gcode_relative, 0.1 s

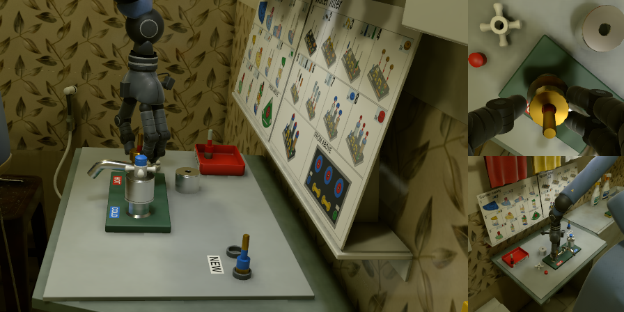R 499 69 96, 0 0 -100, 78 -62 0, 42, tips 0 -33 177, 15 31 178, -15 32 178. Camera 816 -1072 510, -9 94 -33, 99 13 10

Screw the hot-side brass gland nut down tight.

G91 G1 X0.1 Y-0.3 Z-0.3 A0.1 B0.0 C10.2 S31.9
M100 (thumb) 0.0 2.6 0.0
M100 (index) 0.0 -3.1 0.0
M100 (middle) 0.0 -3.1 0.0
